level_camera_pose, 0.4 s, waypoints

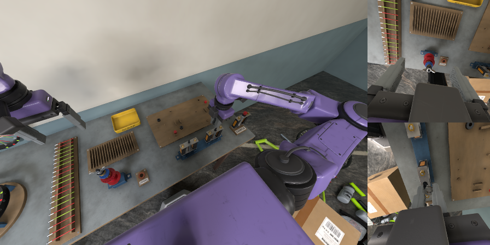R 146 465 327, -1 100 0, -48 -1 88, 17. L -357 307 187, 0 100 0, 89 0 45, 94. Base. Head -27 55. Camera 619, 0 82 58, 100 0 0
R537616332499600500452499588017 L411577297500600500589500545094 B500500500 E500500

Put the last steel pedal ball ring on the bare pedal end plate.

R539618330500600500452500588009 L410577297
